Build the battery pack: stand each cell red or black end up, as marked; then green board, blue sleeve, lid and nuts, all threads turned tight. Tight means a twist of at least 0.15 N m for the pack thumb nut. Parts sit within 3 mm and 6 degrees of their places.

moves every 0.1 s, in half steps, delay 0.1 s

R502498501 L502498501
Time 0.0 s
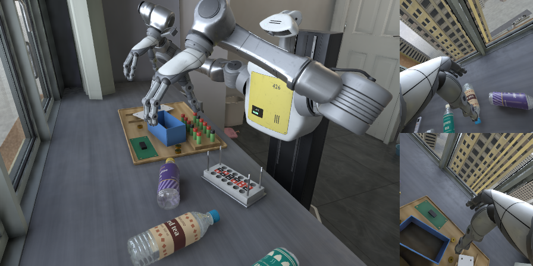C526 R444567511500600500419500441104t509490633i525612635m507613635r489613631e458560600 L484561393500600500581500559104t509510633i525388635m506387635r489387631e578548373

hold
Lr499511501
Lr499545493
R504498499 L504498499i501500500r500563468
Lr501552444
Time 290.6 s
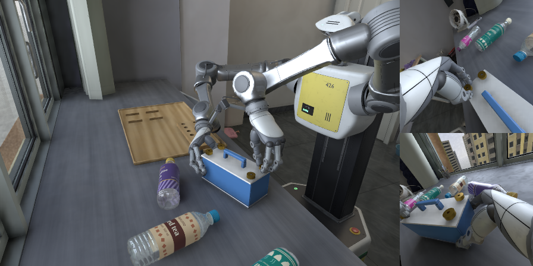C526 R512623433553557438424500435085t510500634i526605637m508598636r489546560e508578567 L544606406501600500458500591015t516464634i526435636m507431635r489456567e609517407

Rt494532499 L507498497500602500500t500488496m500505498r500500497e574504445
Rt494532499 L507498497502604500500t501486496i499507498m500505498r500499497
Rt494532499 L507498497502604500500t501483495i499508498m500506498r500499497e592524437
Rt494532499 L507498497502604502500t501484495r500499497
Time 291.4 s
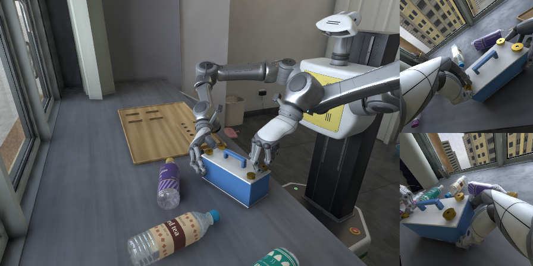C526 R512623432553558438424500435085t510500634i526605637m508598636r489546560e508579567 L545606406501600500589499546015t516465634i526435635m507432635r489454560e643524385

Rt494532499 L501498494502588502500t501484495
Rt494532499 L501498494502578500500t501484495
Rt494532499 L499498494502574500500t500484495e496526487
Rt494532499 L499498494502574502500t500485495e492562470
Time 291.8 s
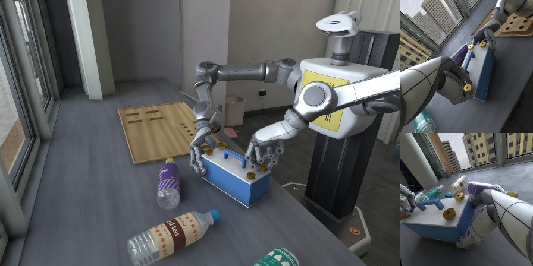C526 R512623433553558438424500435085t510500634i526605637m508598636r489546560e508579567 L545606405502600500599498484015t516465634i526435635m507432635r489454560e651525383

Rt494532499 L499498494502574500500t500485495e481582464
Rt494532499 L499498496500582500500t500484495e461584468
Rt494532499 L498498498502596500500t500485495
Rt494532499 L496498497502604500500t500485495
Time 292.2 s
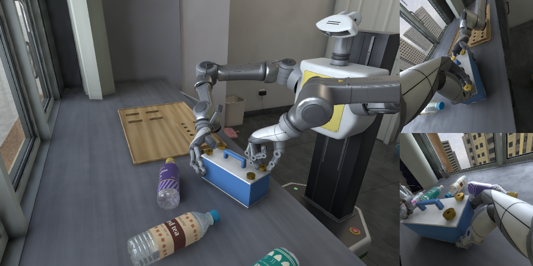C526 R512623432553558438424500435085t510500634i526605637m508598636r489546560e508579567 L545606405501600499574499432015t516464634i526435635m507432635r489454560e648540376

Rt494532499 L496498499502606498500t500485495
Rt494532499 L496498501502604498500t500485495e392538519
Rt494532499 L496498501502604498500t500485495i498510497
Rt494532499 L497498504500606498500t500486495e393526538
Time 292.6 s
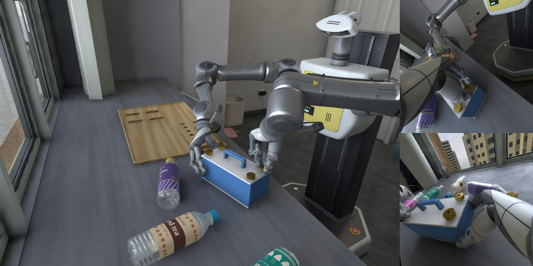C526 R512623432553558438424500435085t510500634i526605637m508598636r489546560e508579567 L545606405500600500506500400015t516464634i526435636m507431635r489454560e631550377

Rt494532499 L497498504500604498500t500486495e395510547
Rt494532499 L497498504500576498500t500486495
Rt494532499 Lt500486496
Rt494532499 L499498504498508500500t500486496
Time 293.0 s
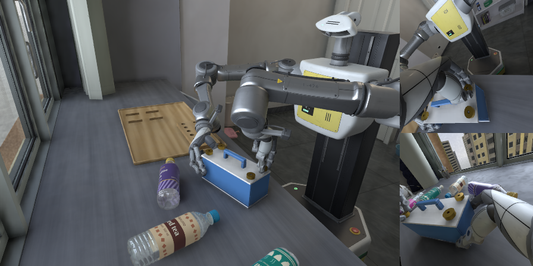C526 R512623432553558438424500435085t510500634i526605637m508598636r489546560e508579567 L545606404500600501447501415015t516464633i526435636m507431635r489454560e614553384

Rt494532499 Lt500486496
Rt494532499 Lt500487496i498509497
Rt494532499 L499496504t500494498i499504499m500503499
Rt494532499 L499494504t500500499i500499500m500499500
Rt494532499 L499486504t500501500
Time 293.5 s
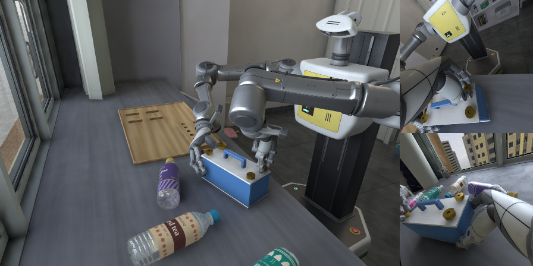C526 R512623432553558438424500435085t510500634i526605637m508598636r489546560e508579567 L545606405501600500446500416016t516465634i526434636m507431635r489454560e613553384

Rt494532499 L499478504500498500500m500499500
Rt494532499 L502480502500470500500t500501500i500500499e515488495
Rt494532499 L502488500500428500500t500502500i500498500m500498500r500500501e549486477
Rt494532499 L504494499500402500500t499504500i500495500m500498500r500502505e576482468
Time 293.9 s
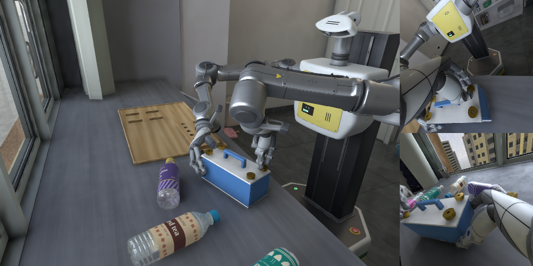C526 R512623432553557438424500435085t510500634i526605637m508598636r489546560e508579567 L544603405501600500453500412018t516466634i526433636m507430635r489454560e614551384

Rt494532499 L506498499500394500500m500499500r500503507
Rt494532499 L504498501502394502500r500502507e595476474
Rt494532499 L504498501502394502500r500501506
Rt494532499 L504496503500394502500t500501501e587462493
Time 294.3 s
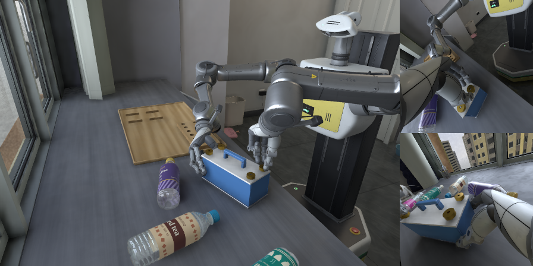C526 R512623432553558438424500435085t510500634i526605637m508598636r489546560e508579567 L544603405501600499524499403025t515469634i526429636m507428635r489457567e633546377

Rt494532499 L504498503500394502500
Rt494532499 L504498503500402502500e559452510
Rt494532499 L504498503500412502500i499500500e539446518
Rt494532499 L503496505499418504500
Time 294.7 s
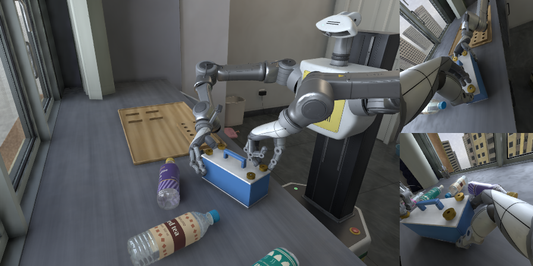C526 R512623432553558438424500435085t510500634i526605637m508598636r489546560e508579567 L545603404502600500584498446026t515470635i526428636m507428635r489457571e649536378

Rt494532499 L503496507499420504500e511468514
Rt494532499 L503498507500420502500e495476513
Rt494532499 L501500504500414502500r500500501
Rt494532499 L501500504500404502500e456484514
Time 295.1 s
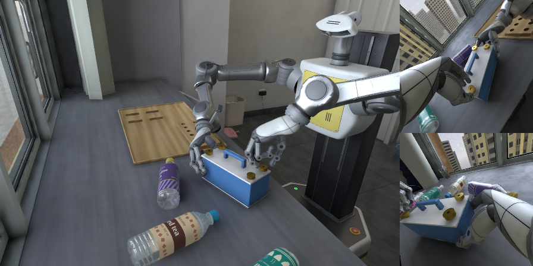C526 R512623432553558438424500435085t510500634i526605637m508598636r489546560e508579567 L545603405502600500600498503026t515470635i525428636m507428635r489457571e653528381

Rt494532499 L502498502498398502500
Rt494532499 L499498504498396500500
Rt494532499 L499498504498396500500e403464548
Rt494532499 L499498504498396500500
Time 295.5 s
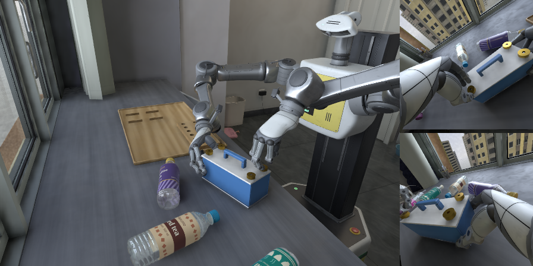C526 R512623432553558438424500435085t510500634i526605637m508598636r489546560e508579567 L545603405500600501573499569026t515470635i525428636m507428635r489457572e642524385

Rt494532499 L501498504496396497500e395468565
Rt494532499 L502498502499394496500
Rt494532499 L502498502498394498500
Rt494532499 L501498504498394498500e411498560
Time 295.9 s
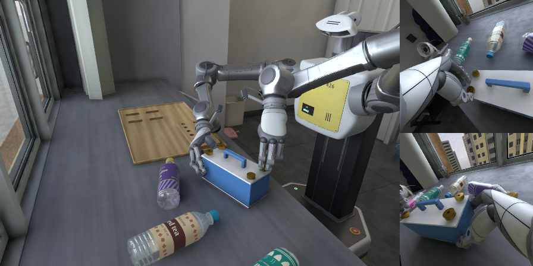C526 R512623432553558438424500435085t510500634i526605637m508598636r489546560e508579567 L545602405499600501494499600026t515470635i525428636m507428635r489457572e618517400

Rt494532499 L501506504499420496500
Rt494532499 L501516504499460496500
Rt494532499 L504520501
Rt494532499 L504510501
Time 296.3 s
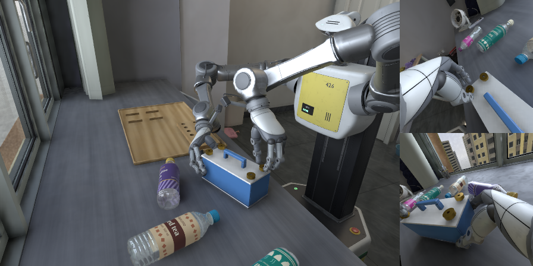C526 R512623432553557438424500435085t510500634i526605637m508598636r489546560e508579567 L544604405500600500450500587026t515470635i525428636m507428635r489457572e610518405

Rt494532499 L504502503
Rt494532499
Rt494532499
Rt494532499 Lt501495500i500504500m500503500
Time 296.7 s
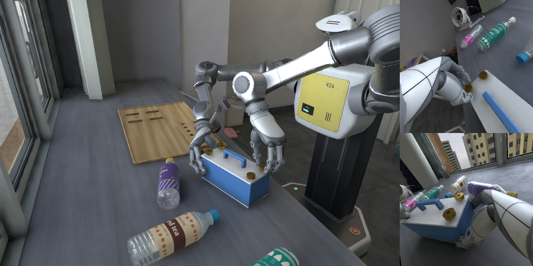C526 R512623433553558438424500435085t510500634i526605637m508598636r489546560e508579567 L545606406501600500450500587026t515470635i525428636m507428635r489457572e609518405

Rt494532499 Lt501494500i500505500m500505500
Rt494532499 Lt501494500i500506500m500505500
Rt494532499 Lt500499500i500501500m500505500
Rt494532499 Lm500502500
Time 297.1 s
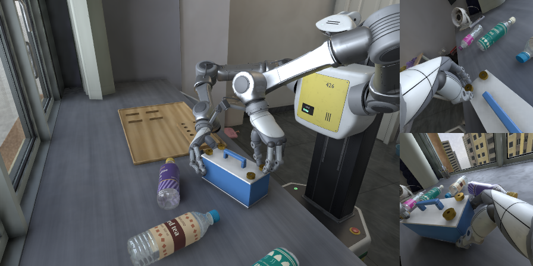C526 R512623433553558438424500435085t510500634i526605637m508598636r489546560e508579567 L545606406501600500450500587018t516467635i526432636m507433636r489457572e609518405

Rt494532499 Lt501491498i500505499m500503499r500500499
Rt494532499 Lt502485496i499508498m499505498r500500497
Rt494532499 Lt502485496
Rt494532499 L502498500500522500500t502485495i499508497m500506497r500500497
Rt494532499 L502498500500564500500t501485495r500500497
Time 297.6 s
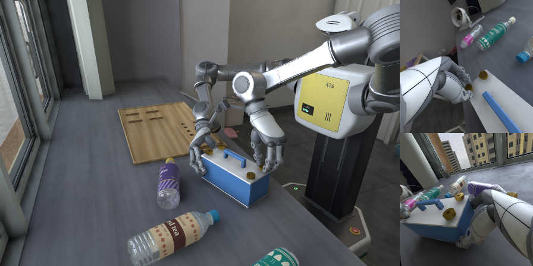C526 R512623433553558438424500435085t510500634i526605637m508598636r489546560e508579567 L545606406501600500452500588015t516465635i526433636m506434635r489457569e609518405

Rt494532499 L504498499502594500500t501485496r500500497e561500457
Rt494532499 L504498499502604500500t501484496i498508498m500506498r500500497
Rt494532499 L504498499502604502500t502483495i498509498m499507498r500499497
Rt494532499 L504498499502604502500t502481494i498510497m499508497r500499497e590526438
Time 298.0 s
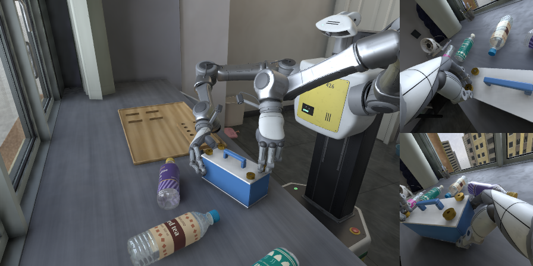C526 R512623433553558438424500435085t510500634i526605637m508598636r489546560e508579567 L545606405501600500516500599015t516465635i526433636m507434635r489457565e621518397

Rt494532499 L504498499502606500500t502481494r500499497
Rt494532499 L502498500502606500500t502481494
Rt494532499 L502500498502604502500t502481494r500499498e584538457
Rt494532499 L504498499502604502500t502481494
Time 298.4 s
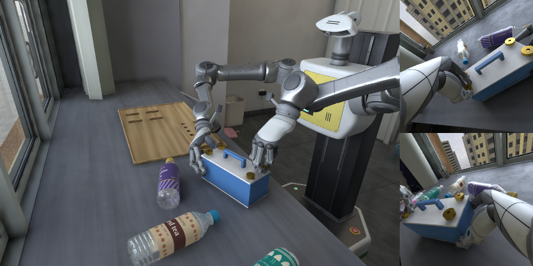C526 R512623432553558438424500435085t510500634i526605637m508598636r489546560e508579567 L545606405502600500580498559014t516465635i526434636m506435635r489455562e640525385

Rt494532499 L502498498502598502500t502481494r500498499
Rt494532499 L502498498502586500500t501482494
Rt494532499 L502498498502576500500t501482494e504494503
Rt494532499 L500498498502572500500t501482494i497511497e493512495
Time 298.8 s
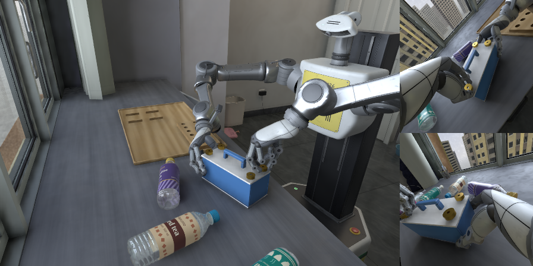C526 R512623432553558438424500435085t510500634i526605637m508598636r489546560e508579567 L545606405502600499600498495014t516464635i527433636m506434635r489453560e652528381

Rt494532499 L498498498502574500500t501482494e484550477
Rt494532499 L500500498502578500500t501482494e476578467
Rt494532499 L500500500502588500500t501482494i498511496
Rt494532499 L500498500502598498500t501482494
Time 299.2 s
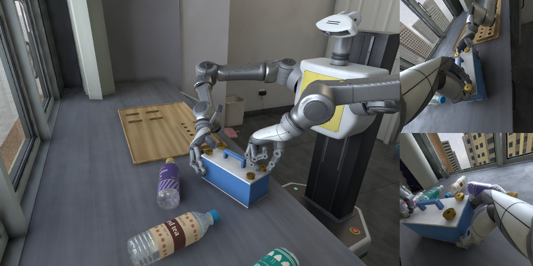C526 R512623432553558438424500435085t510500634i526605637m508598636r489546560e508579567 L545606405501600499582499443014t516464635i526433636m506434635r489453560e650536377

Rt494532499 L500498502502604498500t501483494
Rt494532499 L500498502502606498500t501483494
Rt494532499 L500498502502606498500t501483494e392536521
Rt494532499 L499498504500606498500t501483494
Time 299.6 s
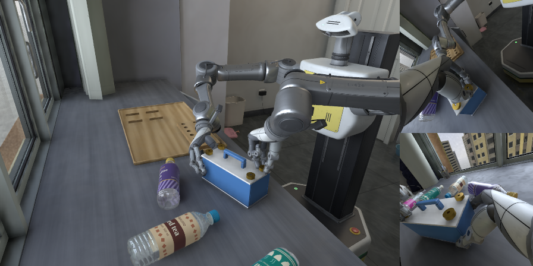C526 R512623432553558438424500435085t510500634i526605637m508598636r489546560e508579567 L545606404500600499520499402014t516464634i526433636m506434635r489453560e635548376

Rt494532499 L499498504500606498500t500483494
Rt494532499 L501498504501600496500t500482494e402514544
Rt494532499 L501498504500568498500t500482494
Rt494532499 L501498504498528498500t500482494
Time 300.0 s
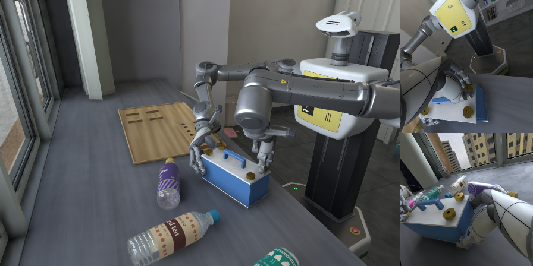C526 R512623432553557438424500435085t510500634i526605637m508598636r489546560e508579567 L544606405500600500447500415014t516464634i526434636m506434635r489453560e614552384

Rt493532499 Lt500482494
Rt493532499 Lt500482494
Rt493532499 Lt500482494
Rt493532499 Lt500482494
Rt493532499 Lt500482494
Rt493532499 Lt500482494
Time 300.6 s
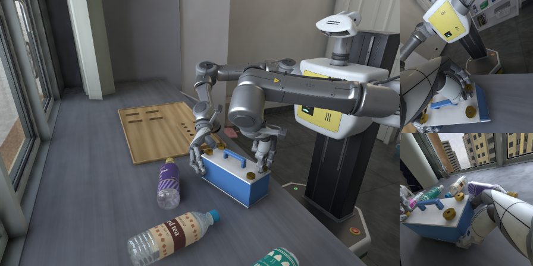C526 R512623432553558438424500435085t510500634i526605637m508598636r489546560e508578567 L544606405501600500445500416014t516464634i526434636m506434635r489453560e612552384

Rt493532499 Lt500482494
Rt493532499 Lt500482494
Rt493532499 Lt500482494
Rt493532499 Lt500482494
Rt493532499 L502498502t500490497i499506498m501504498
Rt493532499 L502496502t500499500i500501500m500501500
Rt493532499 L502490502t500501500i500499500m500499500
Rt493532498 L502480502
Rt493532498 L502478502500480502500t500500499i499499500m500499500e508484500
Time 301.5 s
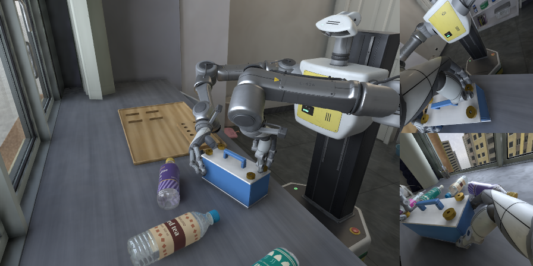C526 R512623432553558438424500435085t510500634i526605637m508598636r489546560e508578567 L544605405501600500445500416017t516466635i526432636m506433636r489453560e612552384

Rt493532499 L504486501500440502500t500501500m500499500e542482482
Rt493532499 L504494499500408500500t499505500i500496500m500495500r500502505e569486469
Rt493532499 L504498499500396500500
Rt493532499 L504498501500394500500m501497500r500501506e591476473
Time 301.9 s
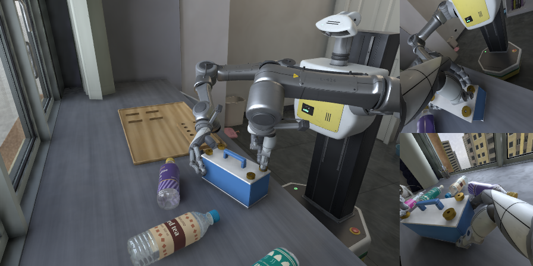C526 R512623432553558438424500435085t510500634i526605637m508598636r489546560e508579567 L544603405501600499490499401022t515468634i526430636m506430635r489455563e621548381

Rt493532499 L504498503500394502500t500501500r500501506
Rt493532498 L504496503499396504500r500501505e589460491
Rt493532498 L504498501499396504500
Rt493532499 L504498501500398502500r500500502
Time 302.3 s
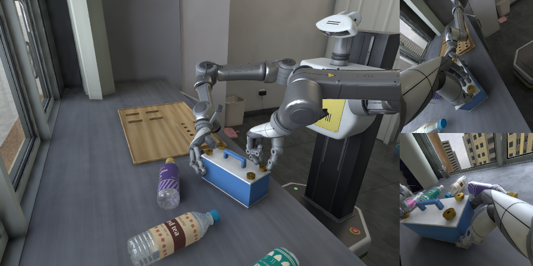C526 R512623432553558438424500435085t510500634i526605637m508598636r489546560e508579567 L545603405502600499569498428026t515470634i526428636m507429635r489456570e645539377

Rt493532499 L503498505500408502500e544450517
Rt493532499 L503496507499416504500
Rt493532499 L503496507499420504500e515460517
Rt493532498 L503498505499420504500
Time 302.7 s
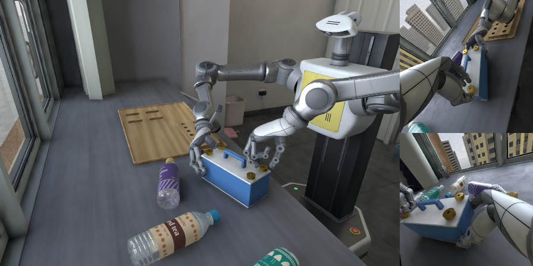C526 R512623432553557438424500435085t510500634i526605637m508598636r489546560e508579567 L545603405502600500597498477026t515470634i526428636m507429635r489456572e652531380

Rt493532498 L501500506500418502500
Rt493532499 L501500504500408502500
Rt493532499 L499498504498400502500
Rt493532499 L499498504498396502500
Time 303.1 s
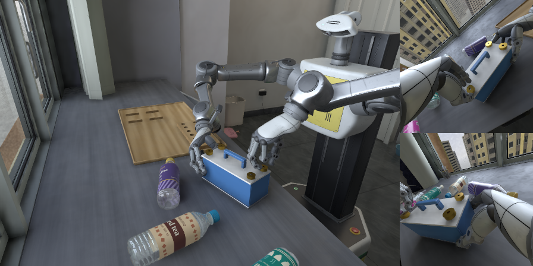C526 R512623432553558438424500435085t510500634i526605637m508598636r489546560e508579567 L545603405501600501592498540026t515470634i526428636m507429635r489456572e650528382

Rt493532499 L499498506498396500500e406468543
Rt493532498 L501498504496394499500
Rt493532498 L501496504496394497500
Rt493532499 L502498502498396498500e398476563
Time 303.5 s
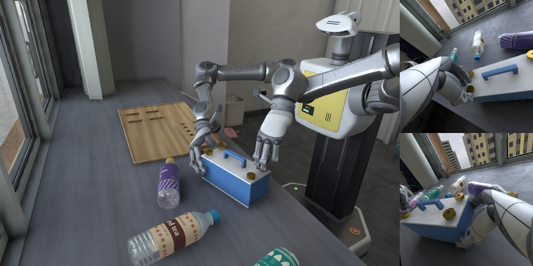C526 R512623432553558438424500435085t510500634i526605637m508598636r489546560e508579567 L545603405500600501528499596026t515470634i526428636m507429635r489456572e628521392

Rt493532499 L499498504498396498500
Rt493532499 L501498504496394497500
Rt493532499 L501502504498408498500
Rt493532498 L502514502498446498500
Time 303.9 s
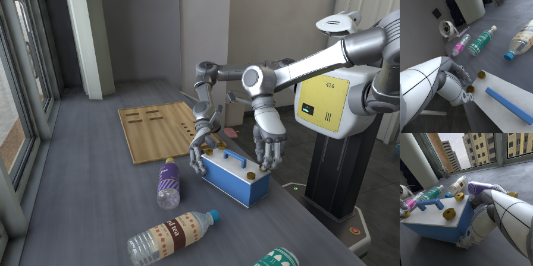C526 R512623432553557438424500435085t510500634i526605637m508598636r489546560e508579567 L544603406499600500463500593026t515470634i526428636m507429635r489456572e615518401

Rt493532498 L504520501e473512513
Rt493532499 L504514501500498498500e486506507
Rt493532499
Rt493532499
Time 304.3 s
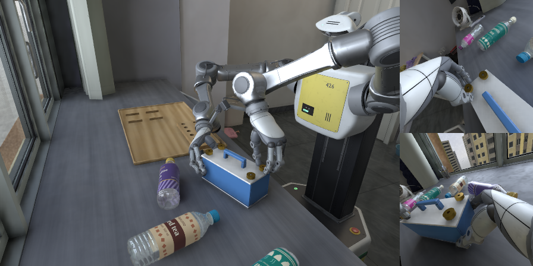C526 R512623433553558438424500435085t510500634i526605637m508598636r489546560e508578567 L545606406500600500449500586026t515470634i526428636m507429635r489456572e609520404

Rt493532499
Rt493532498 Lt500497500i500504500m500503500
Rt493532498 Lt501495500i500506500m500505500
Rt493532499 Lt501495500i500506500m500505500
Rt493532499 Lt501495500i500507500m500505500
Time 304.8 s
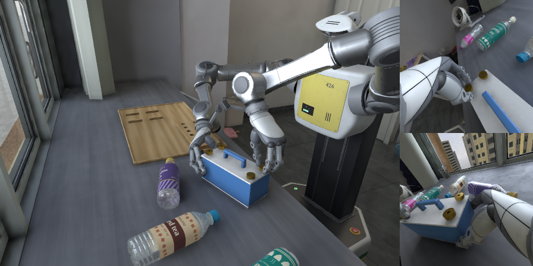C526 R512623433553558438424500435085t510500634i526605637m508598636r489546560e508578567 L545606406500600500450500586019t516467634i526432636m507432636r489456572e609520404

Rt493532499 Lt500496499i499504499m500502499
Rt493532499 Lt501489496i498506497m499505497r500500497
Rt493532499 Lt502483494i498509496m499507496
Rt493532498 Lt502483494r500500497
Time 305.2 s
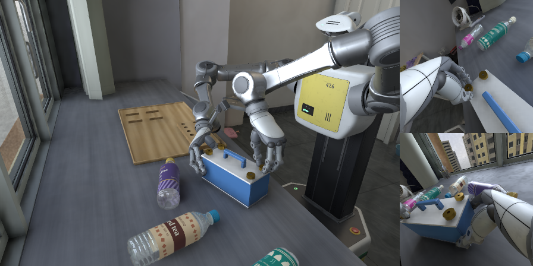C526 R512623433553558438424500435085t510500634i526605637m508598636r489546560e508578567 L545606406500600500450500586016t516466634i526433636m507433635r489456570e609520404

Rt493532498 L502498500500512500500t501483495m500507497r500500497
Rt493532499 L502498500500552500500t501484495r500500497
Rt493532499 L502496498500586500500t501484495r500500497
Rt493532499 L504496499502602502500t501484495i498510497r500500497
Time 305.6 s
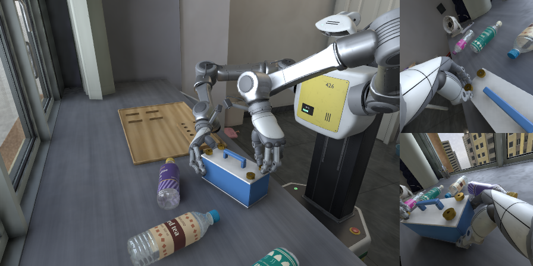C526 R512623433553557438424500435085t510500634i526605637m508598636r489546560e508579567 L545606405501600500482501598015t516466634i526434635m507434635r489456566e615520400

Rt493532499 L504498499502604502500t501483495m500506498r500499497e583514443
Rt493532499 L504498501502604500500t501484495r500499497
Rt493532498 L504498501502604500500t501483495r500499497
Rt493532498 L502498500502604502500t501484495e594536447
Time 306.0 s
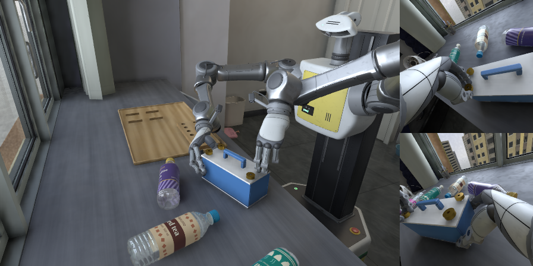C526 R512623433553557438424500435085t510500634i526605637m508598636r489546560e508579567 L545606405501600500547499588015t516465634i526433636m507434635r489455562e629522391

Rt493532499 L502498498502604502500t501484495r500499499
Rt493532499 L504498501502604500500t501484495r499498499
Rt493532499 L502498498502602500500t501484495e559518479
Rt493532499 L502498498504590503500t501484495
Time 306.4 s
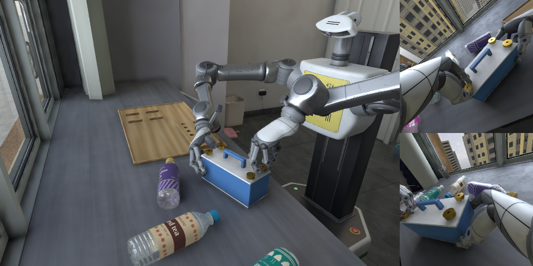C526 R512623433553558438424500435085t510500634i526605637m508598636r489546560e508579567 L545606405502600499595499531015t516465634i526433636m507434635r489453560e647529381

Rt493532498 L502498500504578503500t500484495
Rt493532499 L500498498502574500500t500484495e496508497
Rt493532499 L500498498500576500500t500484495e485538483
Rt493532499 L500498500500578500500t500484495e477568471
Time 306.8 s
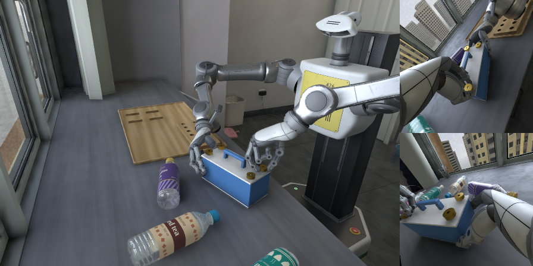C526 R512623433553558438424500435085t510500634i526605637m508598636r489546560e508579567 L545606405500600499596499472015t516465634i526433636m507434635r488453560e652530380

Rt493532499 L500498498502584498500t500484495
Rt493532498 L502498500502596498500t500484495
Rt493532498 L500498502502604498500t500485495
Rt493532499 L500498502502606498500t500485495
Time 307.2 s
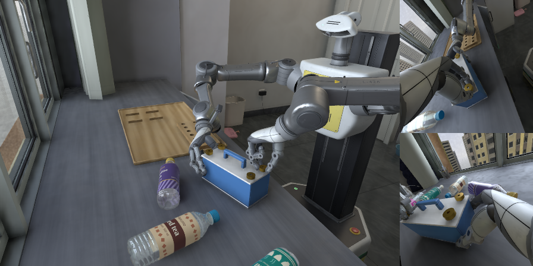C526 R512623432553558438424500435085t510500634i526605637m508598636r489546560e508579567 L545606405500600499559500419015t516465634i526433636m507434635r488453560e645543376

Rt493532499 L502498502500606498500t500485495e395540518
Rt493532499 L501498504500606498500t500485495
Rt493532499 L501498504498604498500t500485495e391526536
Rt493532499 L502498502498604498500t500484495e395510545
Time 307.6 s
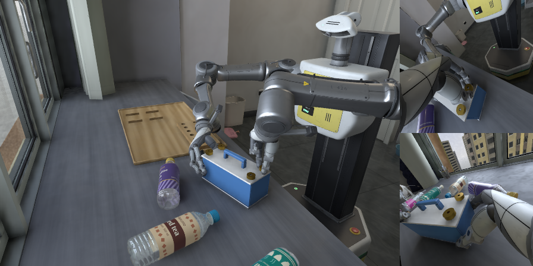C526 R512623432553558438424500435085t510500634i526605637m508598636r489546560e508579567 L544606405499600501486500401015t516465634i526433636m507434635r488453560e626551378

Rt493532498 L502498502499574496500t500484495
Rt493532499 L502496502499534496500t500484495
Rt493532499 Lt500485496
Rt493532499 Lt499490497i498508497m500504498
